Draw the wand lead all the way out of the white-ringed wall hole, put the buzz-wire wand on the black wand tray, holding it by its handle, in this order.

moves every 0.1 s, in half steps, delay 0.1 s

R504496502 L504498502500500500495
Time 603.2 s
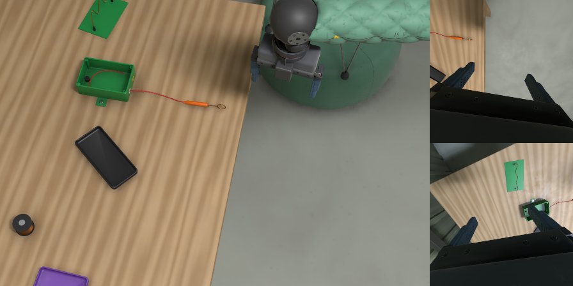C563 R408802517500600500595500470110e414728644 L534810443500600500595500469110e658768467

L501498503500502500500
L496500505500506500488
L486504507503514499500
L478510511503522499494
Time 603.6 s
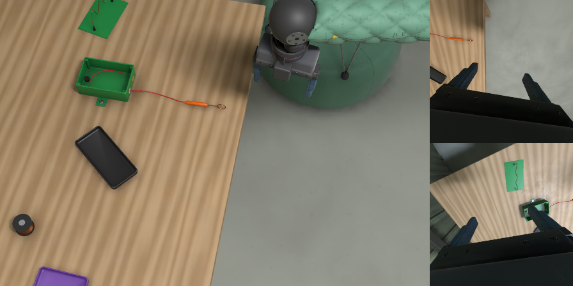C563 R408802517500600500595500470110e414728643 L532811444500600501594500465098e656769467

L471514514504530500500
L467518517505534498494
L464520520506536496500
L462520519505540498494
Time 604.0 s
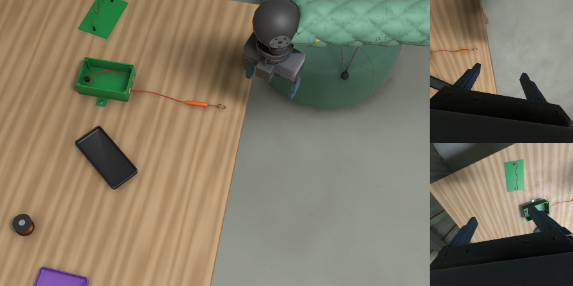C563 R408802517500600500595500470110e414728643 L526814446502600504585500447086e651771467

L460520518503540497500e438512503
L463520517504538495494
L462520519504538495500
L463520517504538495494
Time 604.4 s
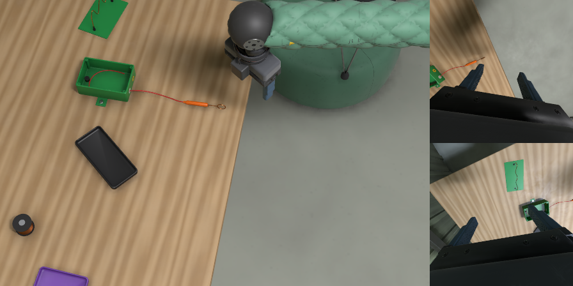C563 R408802517500600500595500470110e414728643 L518819450507600506567500426074e640773467

L463520517503540497500
L463520517502540494494
L463520515502538494500
L460518518502540494494e427508513
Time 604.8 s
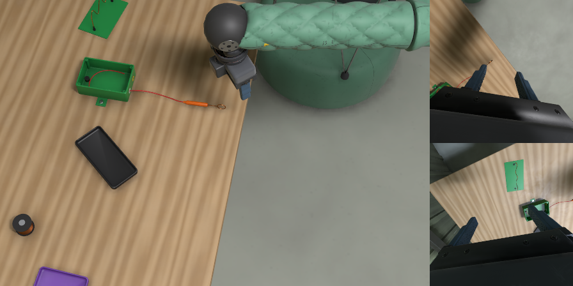C563 R408802517500600500595500470110e414728643 L509824453512599506543500410062e630776468

L461520516502540494500e431508515
L463522515500538496494e431508515
L461528516500538496500
L458532517500538496494
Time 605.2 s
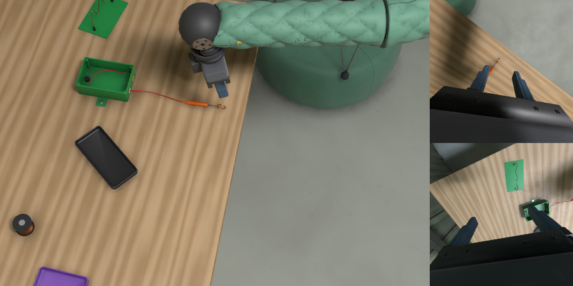C563 R408802517500600500595500470110e414727643 L501829456518598503516500401050e619776471

L458540517500538494500
L456550517500538494500
L459556515500530496500
L466560514499522497500e445534518
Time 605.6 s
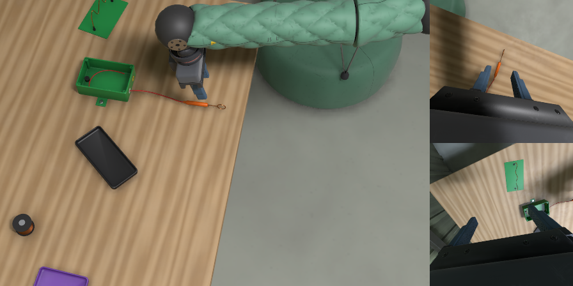C563 R408802517500600500595500470110e414728643 L491839459522597498490501401044e607780474

L478552512498514499500e458530517
L489536506e469526513
L497520503e476522510
Le484514508
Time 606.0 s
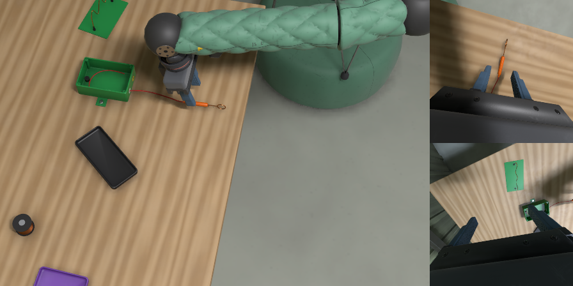C563 R408802517500600500595500470110e414727643 L487849461523597496481500402044e601785476

hold
hold
hold
hold
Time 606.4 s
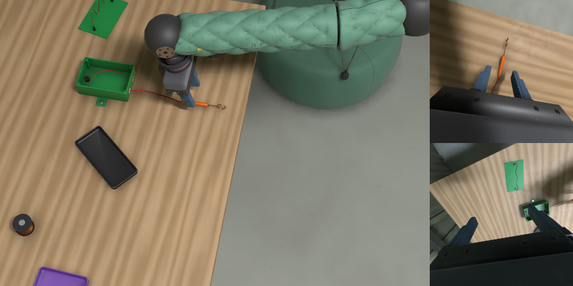C563 R408802517500600500595500470110e414727643 L486849461523597496482500402044e600785476

hold
L506494502
L506492502
hold
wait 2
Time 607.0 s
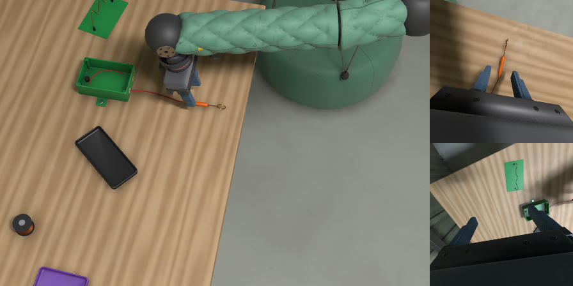C563 R408802517500600500595500470110e414727643 L487849461523597496482500402044e601785476

L504508502
L506520500
L509534499
L512540498
L511536500
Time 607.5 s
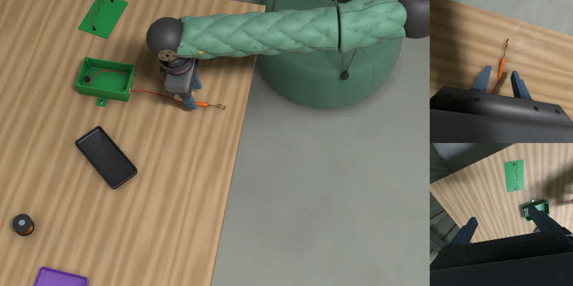C563 R408802517500600500595500470110e414727643 L488854460523597496482500402044e602789476

L508526501
L504512502
hold
L502498501500500500460
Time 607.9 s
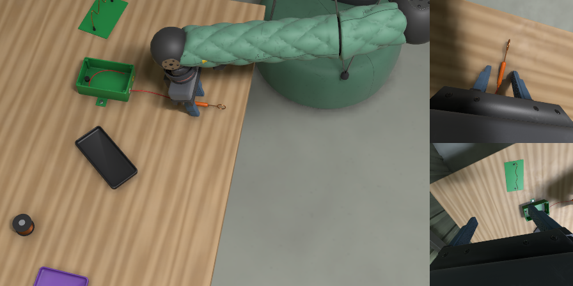C563 R408802517500600500595500470110e414727643 L489859460523597496482500402044e602791476

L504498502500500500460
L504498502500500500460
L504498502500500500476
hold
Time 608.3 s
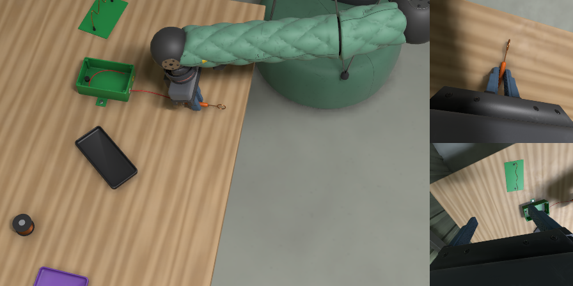C563 R408802517500600500595500470110e414727643 L489859460523597496482500402008e602791476

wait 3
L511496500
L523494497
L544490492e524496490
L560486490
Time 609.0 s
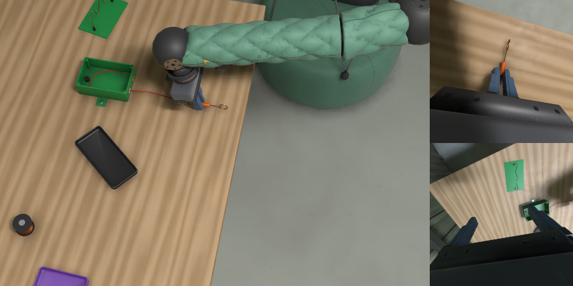C563 R408802517500600500595500470110e414727643 L491859460523597496482500402008e604791475

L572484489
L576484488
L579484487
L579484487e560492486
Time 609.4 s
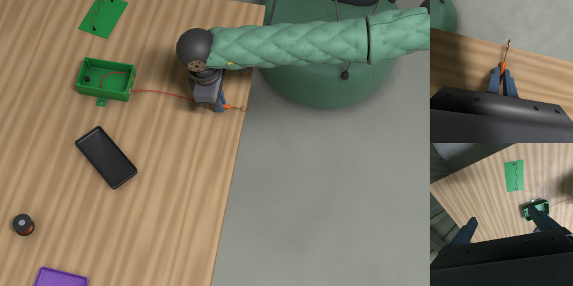C563 R408802517500600500595500470110e414727643 L506856457523597495482500402009e622789470

L577484486
L577482486
L578486489
L578484489
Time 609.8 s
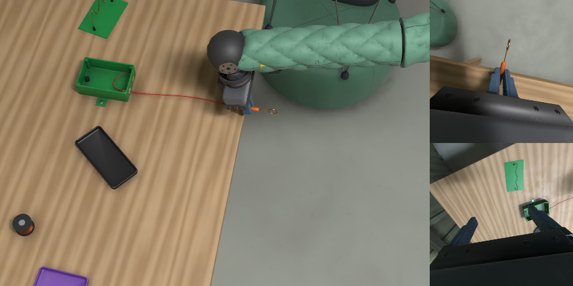C563 R408802517500600500595500470110e414727643 L522854454523597495482500402008e637786467

R501496503 L579484487e561492495
L576484488
L574482487
L567484489
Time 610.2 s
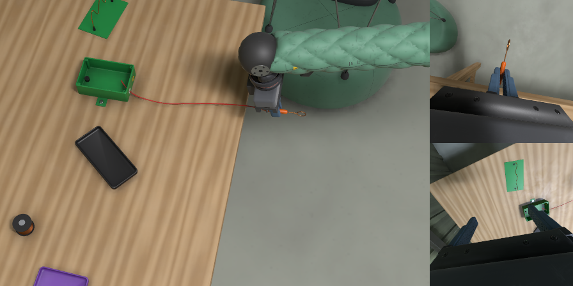C563 R408802517500600500595500470110e414728643 L538851451523597495482500402008e653784466

L551490493
L535494495
L516494498
hold
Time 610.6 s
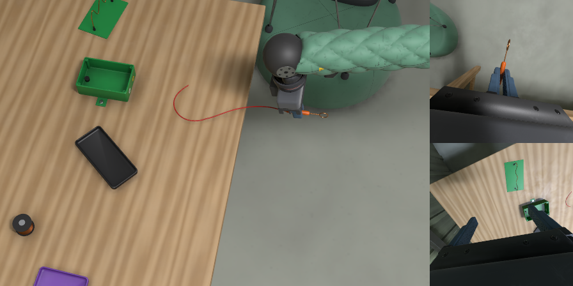C563 R408802517500600500595500470110e414728644 L546850449523597496482500402008e659783466

hold
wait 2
L504498502
hold
L501498503
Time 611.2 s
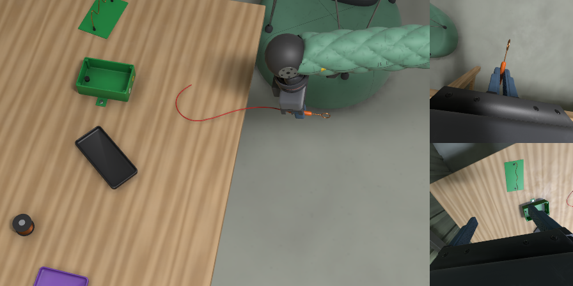C563 R408802517500600500595500470110e414728643 L547850449523597496482500402008e660783466

R504496502 L501498503
hold
hold
L496490498499502502500
L488484493499504502500
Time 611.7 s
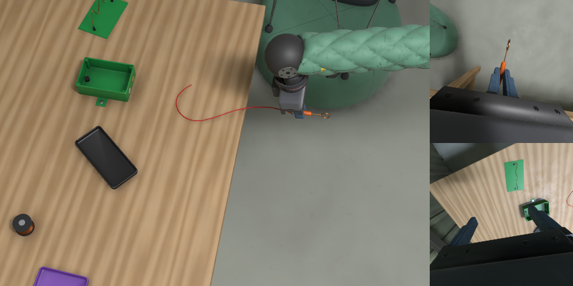C563 R408802517500600500595500470110e414728643 L547850449523597496482500402008e660784466

L475470483497508501500
R501496503 L461458473495512502500
L445444466492518503500
L430438460492520503500
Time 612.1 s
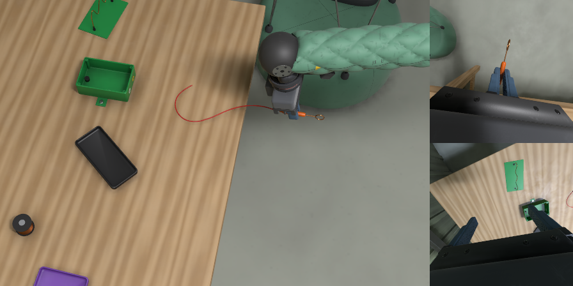C563 R408802517500600500595500470110e414728643 L540843445521597492475498403008e653780466

L417440459491524505500e410468504
L411446459490524504500e408474507
L405452463489524506500e405482510
L398462469491524507500e397492514
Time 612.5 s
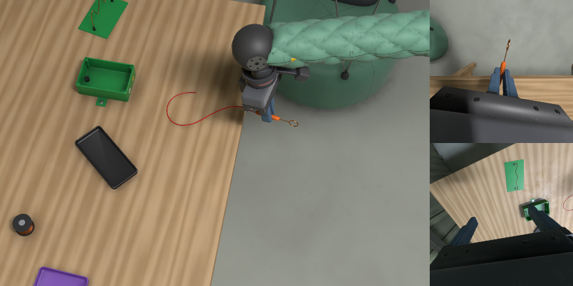C563 R408802517500600500595500470110e414728643 L525833437518597485462493408008e641774467

L395470472491526507500e395496517
L393480477491524507500e396502522
L390490483492524508500e388512525
L389498486492524508500e390516530
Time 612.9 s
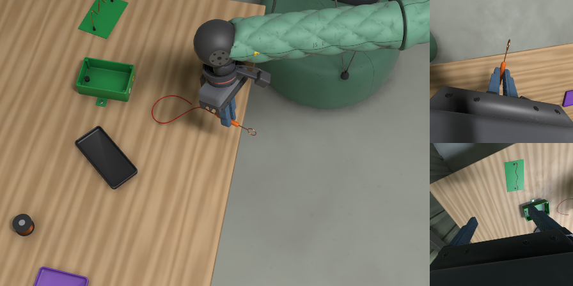C563 R408802517500600500595500470110e414727643 L500827431510597476445485418008e617772471

L385504489492524510500e384518534
L386506492492524510500
L389514495492524510500
L390520498492524510500
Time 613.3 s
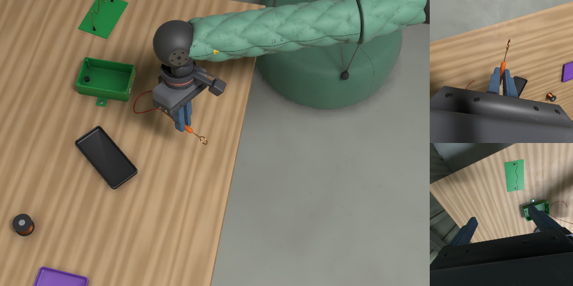C563 R408802517500600500595500470110e414727643 L479828429501596472434480427008e602773476

L390530500494524510500
L397540503494524508500e390544563
L404552506494524510500e392550562
L416558509494524510500e408552561
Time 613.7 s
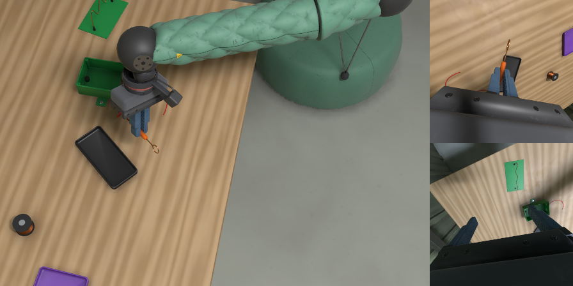C563 R408802517500600500595500470110e414727643 L456835428491595469424473440008e583779486

L432560513496522509500
L452548512495516507500
L474536511498510506500
L486522507498506504500
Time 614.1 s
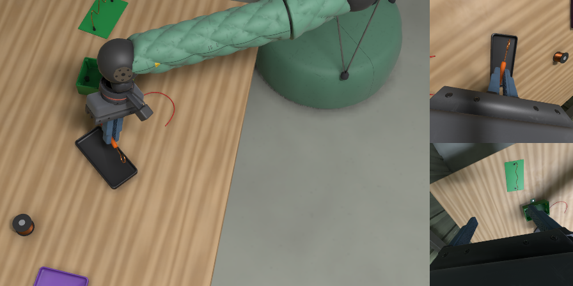C563 R408802517500600500595500470110e414728643 L440848430481593468418467454008e570788494

hold
hold
L503496503
hold
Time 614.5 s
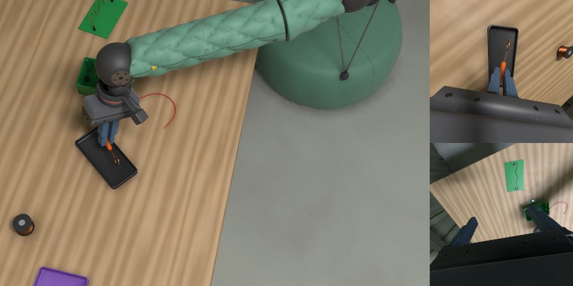C563 R408802517500600500595500470110e414728643 L439850431479593469417466455008e569789495

L504498502
L504504500
L502512496
L500520496
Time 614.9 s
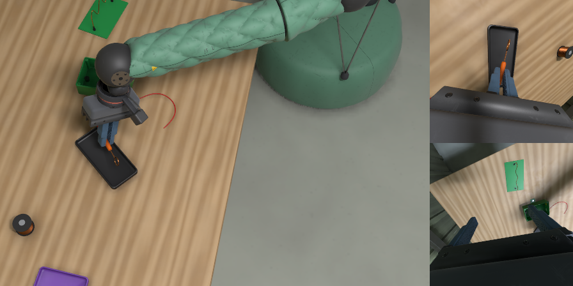C563 R408802517500600500595500470110e414728643 L439851431479593469417466455008e569790495

L499522493
L500522494
L501516498
L504508502
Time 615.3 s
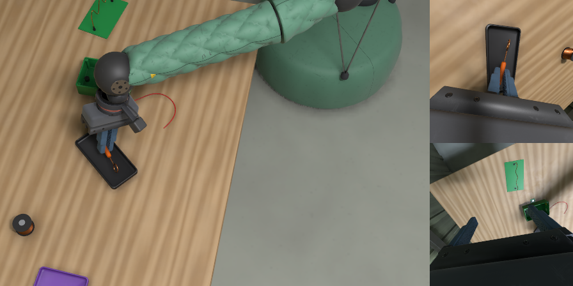C563 R408802517500600500595500470110e414728643 L438856429479593469417467455008e566793498

hold
L506496500
hold
hold
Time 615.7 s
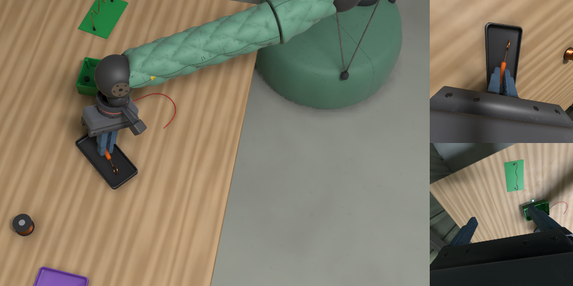C563 R408802517500600500595500470110e414728643 L438857429479593469417466455008e565794498

L505496504500500500510
L505496504499502502507
hold
L506498502500500500500
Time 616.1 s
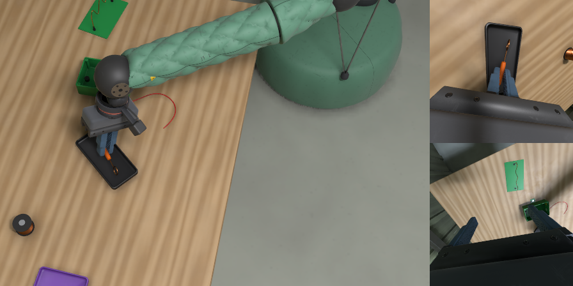C563 R408802517500600500595500470110e414728643 L437857429479593469417466455015e565794498

hold
L504492506
L508482508
L512462514
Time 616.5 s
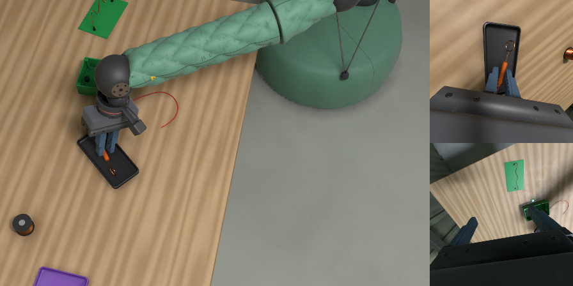C563 R408802517500600500595500470110e414728643 L438857429479593469417466455015e566794498

L516442519499500502533
L525428528e518466482
L534420533500500500540
L541418537500500500540
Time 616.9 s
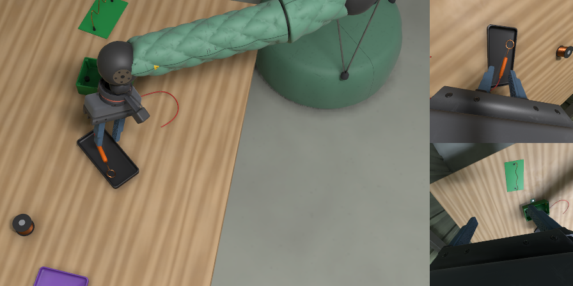C563 R408802517500600500595500470110e414727643 L440847432479592469417466455043e573788492

L546424541500500500540
L544436535500500500528
L535446530e520476489
L526462521503500499500
